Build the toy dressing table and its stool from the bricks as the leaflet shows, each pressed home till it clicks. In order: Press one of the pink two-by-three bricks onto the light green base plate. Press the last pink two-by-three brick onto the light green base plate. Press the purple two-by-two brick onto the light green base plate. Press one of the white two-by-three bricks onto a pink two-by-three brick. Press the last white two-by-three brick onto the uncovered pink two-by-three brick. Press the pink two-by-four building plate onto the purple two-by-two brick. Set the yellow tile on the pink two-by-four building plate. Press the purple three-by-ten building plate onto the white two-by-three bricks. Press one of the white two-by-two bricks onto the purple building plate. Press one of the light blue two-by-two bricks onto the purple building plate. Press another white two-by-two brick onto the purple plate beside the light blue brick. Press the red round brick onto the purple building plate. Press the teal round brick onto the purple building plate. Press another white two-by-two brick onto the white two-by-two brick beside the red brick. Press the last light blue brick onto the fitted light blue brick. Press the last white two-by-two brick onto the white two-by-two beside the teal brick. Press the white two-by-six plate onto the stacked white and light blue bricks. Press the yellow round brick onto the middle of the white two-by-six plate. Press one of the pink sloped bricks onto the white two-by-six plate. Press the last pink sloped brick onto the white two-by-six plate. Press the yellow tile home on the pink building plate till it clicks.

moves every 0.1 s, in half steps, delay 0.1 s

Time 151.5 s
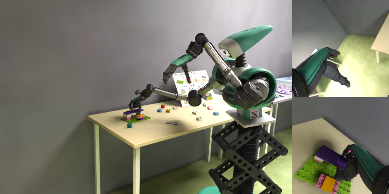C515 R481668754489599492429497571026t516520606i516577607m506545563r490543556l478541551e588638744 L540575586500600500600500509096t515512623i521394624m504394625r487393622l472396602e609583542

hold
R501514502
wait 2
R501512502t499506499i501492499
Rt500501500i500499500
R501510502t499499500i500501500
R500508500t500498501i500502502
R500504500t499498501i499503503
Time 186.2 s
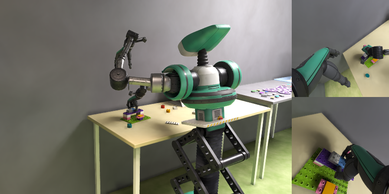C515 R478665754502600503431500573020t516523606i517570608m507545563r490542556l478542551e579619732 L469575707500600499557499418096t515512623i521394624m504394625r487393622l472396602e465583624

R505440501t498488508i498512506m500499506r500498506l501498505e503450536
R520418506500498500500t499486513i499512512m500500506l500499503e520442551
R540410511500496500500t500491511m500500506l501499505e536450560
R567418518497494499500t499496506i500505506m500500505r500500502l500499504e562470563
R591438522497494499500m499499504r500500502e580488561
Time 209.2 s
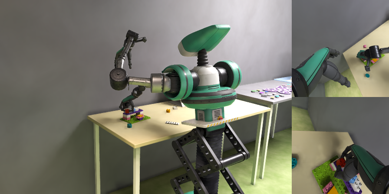C515 R469664739502600501403501525016t518525607i517567608m506545562r490543556l478542551e576606736 L469575707500600499557500418096t515512623i521394624m504394625r487393622l472396602e465583625

hold
R499506503
hold
R502504499t501508498i501493499
R502502496t501505500i500496501
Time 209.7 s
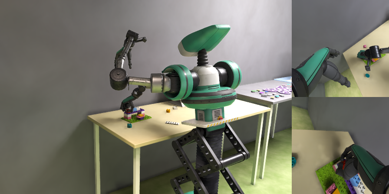C515 R469665740502600501403501525001t517534602i520555602m506545562r490543556l478542551e576607736 L469575707500600499557500418096t515512623i521394624m504394625r487393622l472396602e465583625

R503504498t500496504i499503506m500498512r500497510l501497509
R502502499t500497504i499501505
Rt500500503i500499504
Ri500496501l500500502
Rt500504500r500500501
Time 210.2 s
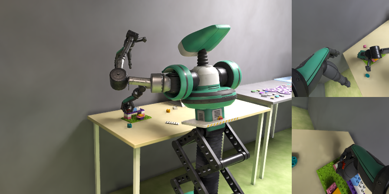C515 R469665739501600501403501525000t518536606i519553608m506543573r490540565l479539560e576607737 L469575707500600499557500418096t515512623i521394624m504394625r487393622l472396602e465583625

Rt500495500i499509500
R499500498t499489501i498516499m500501501
R499498498t499485501i498518500
R499498498t499487501i498515500
R499498498t499491501i499509500
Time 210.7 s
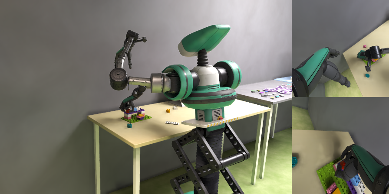C515 R469665739502600501403501525016t517525607i517569608m506544574r490540566l479539560e576607737 L469575707500600499557500418096t515512623i521394624m504394625r487393622l472396602e465583625

R500498500t499495499
R500498500
Rt500499499
hold
R501502502
R502502503
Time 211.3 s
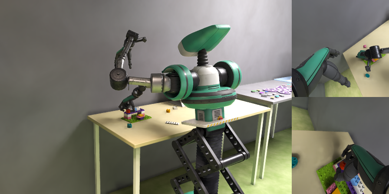C515 R469664739502600501403501525026t516519607i516575608m506544574r490540566l479539560e576607737 L469575707500600499557500418096t515512623i521394624m504394625r487393622l472396602e465583625

R500502504
R501502506
R504502510500504500500
R506502513499506503500
R505502516499506503500
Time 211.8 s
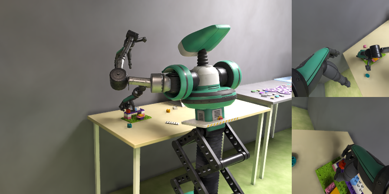C515 R470664741502600501403501526026t516519607i516575608m506544574r490540566l479539560e577607737 L469575707500600499557500418096t515512623i521394624m504394625r487393622l472396602e465583625

R504502514499506503500
R505502511
hold
R502504503500502500500
hold
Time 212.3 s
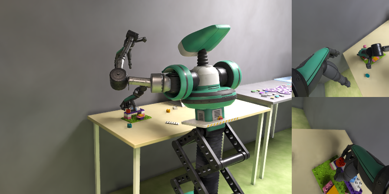C515 R471664744500600500405500530026t516519607i516575608m506544574r490540566l479539560e579607739 L469575707500600499557500418096t515512623i521394624m504394625r487393622l472396602e465583625

hold
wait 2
R500500500t500501500i500498500
R500498500t500504499i500496499m500500498r500500498l500501498
Rt500501500i500499500m500499500r500499500l500500499
R500498500r500500501
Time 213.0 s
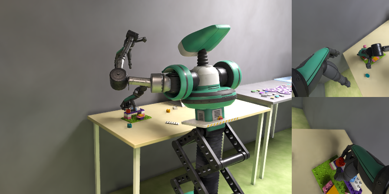C515 R471664744500600500405500531023t516521606i517573607m506544573r490540565l478539559e579607739 L469575707500600499557500418096t515512623i521394624m504394625r487393622l472396602e465583625

R500496500m500500501r500500501l501500501
R500494500
R500488500
R500484500
R500484500
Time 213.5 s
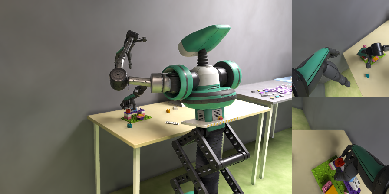C515 R471662744500600500405500531024t516520607i516574608m506544574r490540566l479539559e579606739 L469575707500600499557500418096t515512623i521394624m504394625r487393622l472396602e465583625

R499490498
R499496498
hold
hold
R500500500t501505500i501494500
Rt501510500i501489500
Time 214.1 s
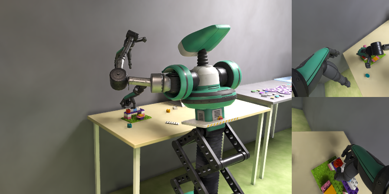C515 R471660744500600500405500531024t516520607i516574608m506544574r490540566l479539559e579605740 L469575707500600499557500418096t515512623i521394624m504394625r487393622l472396602e465583625

Rt501512500i501489500
R497504499499500498500i501495500
Rt500499500i500499499
Rt500498499i501495498m500500498r500500498l500500499
Rt500497500i500498500m500499500r500501500l500499500
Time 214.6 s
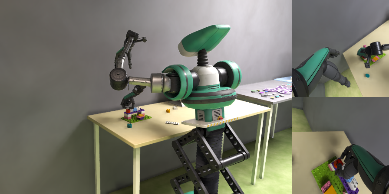C515 R470660743501600500405501531009t517530607i518563607m506544574r490540566l479539559e578605739 L469575707500600499557500418096t515512623i521394624m504394625r487393622l472396602e465583625

Rt500503500m500500501r500500501l500500501
R500508500t500503499i500498500m500500501r500500501l500500501
R500516500t501507497i501494497m500500497r500500497l500501498
R500524500t501500500i500499500m500501500r500500499l500500499
R500526500t500500501i499503501m500500501r500500501
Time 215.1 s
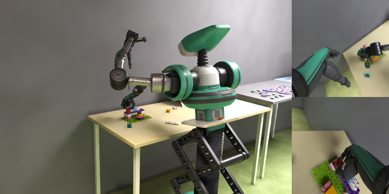C515 R470661744501600500405501531002t518534605i519557606m506543573r490540565l479539559e578606739 L469575707500600499557500418096t515512623i521394624m504394625r487393622l472396602e465583625

R500528500r500500502l500500501
R501534502499500498500t499498502i499505503
R500532500
R500530500t500497503i499505504
R500518500t500497504
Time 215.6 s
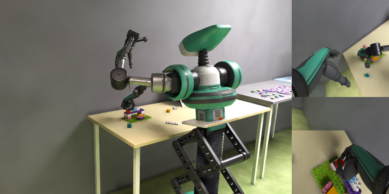C515 R470663744499600500405500531002t517534604i519559605m506543574r490540566l478539559e577607738 L469575707500600500557500418096t515512623i521394624m504394625r487393622l472396602e465583625

R500508500i499506505
R500506500t500497504i498507505
Rt500496504i498506505
R503508501i498505504
Rt500498501
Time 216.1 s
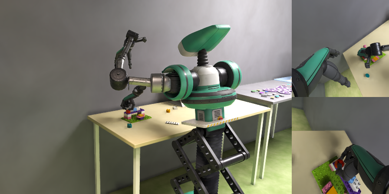C515 R470662743500600499405501531006t517531608i518562608m506543574r490540566l478539559e578607738 L469575707500600499557500418096t515512623i521394624m504394625r487393622l472396602e465583625

Rt500501498i499504503
R501506502t500496499i498510502
R501496502t500491499i498517501
R501482497500496500500t499486501i497524500
R501466486500490500500t498487505i498519505e504474514
R504466465500482500500t497485512i500508511
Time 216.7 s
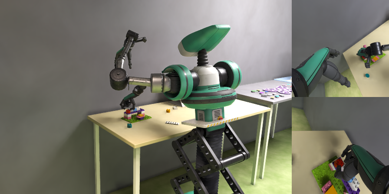C515 R470660743501600499405501530024t517522608i516579610m506543574r490540566l478539559e578606739 L469575707500600499557500418096t515512623i521394624m504394625r487393622l472396602e465583625

R507482439500474500500t498489511i501500509
R510500424500468500500i500499506
R511512418500464500500
R509516419500464500500
R511520418500464500500
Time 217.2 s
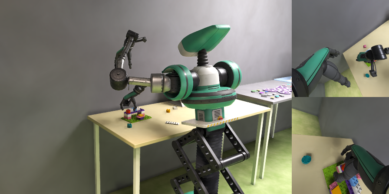C515 R472656729500600500400500507044t515507620i515588621m506543574r490540566l478539559e580605741 L469575707500600499557500418096t515512623i521394624m504394625r487393622l472396602e465583625

R509520419500464500500i500499500e496504493
R510524421500464500500e495504491
R509526427500466500500
R509530438498470501500
R504532457498478501500
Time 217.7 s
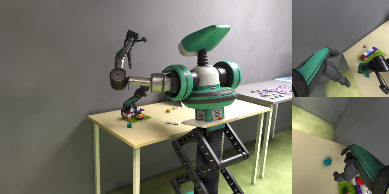C515 R475661709500600501403500476044t514507620i515587621m506543574r490540566l478539559e579609738 L469575707500600499557500418096t515512623i521394624m504394625r487393622l472396602e465583625

R502534480
R501528495500496500500
R500518500
R500508500
R500504500
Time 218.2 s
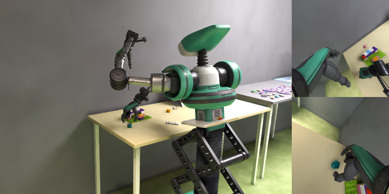C515 R476668703500600500406500466044t515507620i515587621m506543574r490540566l478539559e578613736 L469575707500600499557500418096t515512623i521394624m504394625r487393622l472396602e465583625

hold
hold
hold
R499518503t500504494i500495492
R500534504t500505492
R502544503t500504492i500496492
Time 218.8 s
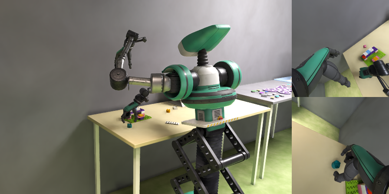C515 R476670704500600500406500466039t515509617i515583617m506543574r490540566l478539559e578613736 L469575707500600499557500418096t515512623i521394624m504394625r487393622l472396602e465583625

R501540502t501504493i501496493
R501532502500502500500t501505494i501496494
R501524502i501496497
R501516502t501505498i501496499
Rt501504499i501495500
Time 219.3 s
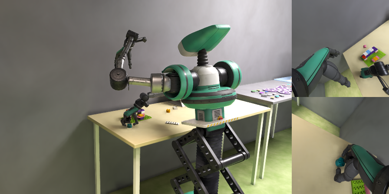C515 R476678704500600500406500467029t515516607i516577608m506543574r490540566l478539559e579617734 L469575707500600499557500418096t515512623i521394624m504394625r487393622l472396602e465583625

Rt501504500i501495500
Rt501504500i501495500
Ri500495500
Ri500495500
Rt500502500i500495500
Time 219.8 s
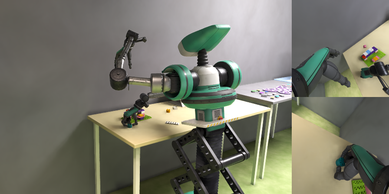C515 R476678704500600500406500467019t517522607i517569608m506543574r490540566l478539559e579617733 L469575707500600499557500418096t515512623i521394624m504394625r487393622l472396602e465583625

Rt500503500i501495500
R500492500t500501499i501498499
R501480502500502500500t500506498i501494497m500500498r500500498l501500498
R508466509500510500500t501510496i502490495m500500497r500500497e509472527
R519458519500520500500t501512496i502489495m500500497r500500497l501500497
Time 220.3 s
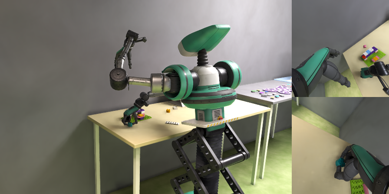C515 R476675704500600500405500468016t517524607i518566608m506543573r490540565l479539558e579617734 L469575707500600499557500418096t515512623i521394624m504394625r487393622l472396602e465583625

R535456535500530500500t501513495i502487494m500500497r500500497
R551458549500536500500i502486494m500500497r500500497l500500498
R559464558500540500500m500500497r500500497l500500498
R561468561499540498500m500500497r500500497l500501498
R557474563499540498500
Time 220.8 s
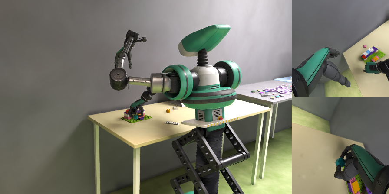C515 R487665715499600500400499496015t518525607i518566608m506543568r490540561l479540555e589612746 L469575707500600499557500418096t515512623i521394624m504394625r487393622l472396602e465583625

R553476568500540500500m500500497r500501497l500501498e552480536
R545478573502540499500
R537478580501540497500m500500497l500501498
R525480583499538498500m500501498r499501498
R515482587500538500500t500510496i501488494m500501498l500501499
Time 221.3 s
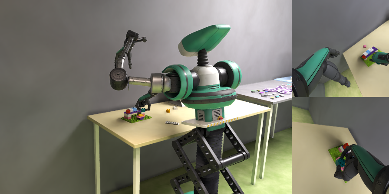C515 R498658734500600500405500531015t518525607i518567608m506543564r490541557l478541552e602609754 L469575707500600499557500418096t515512623i521394624m504394625r487393622l472396602e465583625

R505484588500540500500t500506497i500491496r500501499l500501499
R498488588502540499500t500505498i501492497m500501499r500502499
R491490590502540499500e484480500
R489496586502538499500t500506497e480480498
R490506576500534500500t500505498e479486496
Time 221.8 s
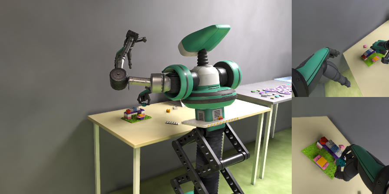C515 R498654756500600501421500561016t518525607i518567608m506545562r490543556l478542551e603607755 L469575707500600499557500418096t515512623i521394624m504394625r487393622l472396602e465583625

R494518560500530500500t500506497
R496526535501520502500t500507497i501490496
R498530515503510501500
R499526503t500505498i501492497
R500516500
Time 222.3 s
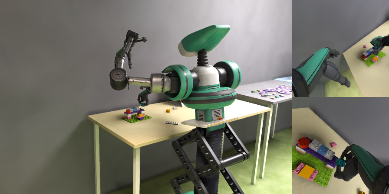C515 R497659767500600501433500575016t518525607i517567608m506545562r490543556l478542551e599607753 L469575707500600499557500418096t515512623i521394624m504394625r487393622l472396602e465583625

hold
hold
R502502499
hold
hold
hold
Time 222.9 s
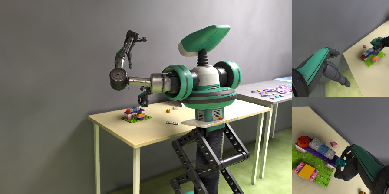C515 R497660767500600501433499575016t518525607i517567608m506545562r490543556l478542551e599608753 L469575707500600499557500418096t515512623i521394624m504394625r487393622l472396602e465583625

R493508497499500498500
R490512495499498498500
R486516492499498498500
R490514495499498498500
R492512495
R496510498
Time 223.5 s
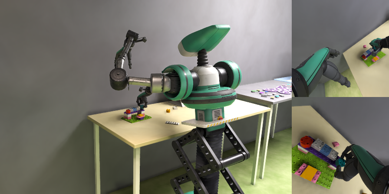C515 R495663766502600501433501574016t518525607i517567608m506545562r490543556l478542551e596609751 L469575707500600499557500418096t515512623i521394624m504394625r487393622l472396602e465583625

R498512497
R498512497
R497510499
hold
Rt499506497i502492496
